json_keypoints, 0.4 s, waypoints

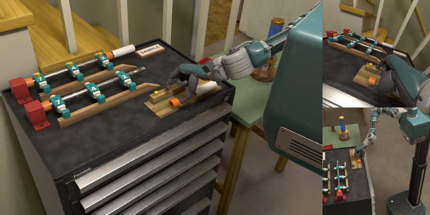R 465 -181 56, 29 36 -89, 95 -23 22, 36, tips 14 12 124, 15 82 126, 6 44 74, -10 40 66, -22 40 59. Base. Camera 19 472 651, 47 -61 -64, -78 -63 2
{"arm": {"points": [429.3, -224.3, 162.5, 437.9, -174.8, 49.9, 491.2, -187.5, 62.4], "thumb": [14.4, 11.6, 124.4], "index": [14.9, 81.7, 125.7], "middle": [6.2, 43.8, 73.8], "ring": [-9.8, 40.4, 66.0], "little": [-21.5, 39.6, 59.1]}, "base": [0.0, 0.0, 0.000]}

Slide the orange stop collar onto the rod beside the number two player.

{"arm": {"points": [429.8, -224.7, 148.2, 441.9, -176.0, 36.4, 488.7, -187.3, 47.4], "thumb": [15.4, 16.6, 124.4], "index": [14.9, 76.7, 125.7], "middle": [6.2, 43.9, 73.9], "ring": [-9.8, 40.4, 65.6], "little": [-21.3, 39.5, 58.5]}}
